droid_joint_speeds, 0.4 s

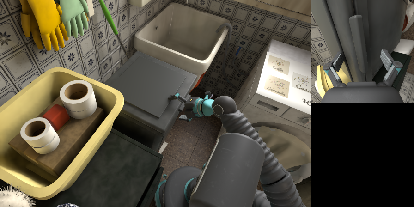R joints -16 -38 113 17 60 67, 333 137 400, 60 43 -67, -54 -40 -74, 96. Torso joints 137. Camera -107 417 1066, 57 -24 -79, -29 -95 8

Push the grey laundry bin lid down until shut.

[-0.10, 0.23, -0.56, -0.31, 0.77, 0.23, 0.00, 0.000]
